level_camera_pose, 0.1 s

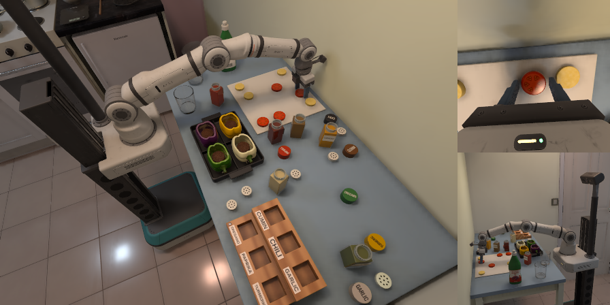R 300 757 858, 14 99 6, 38 0 -92, 63. Base. Camera 787, -6 83 56, 100 7 0
R575689465514599506538500408063 B500500500

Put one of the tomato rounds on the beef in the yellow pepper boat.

R575690465514599506538500408063
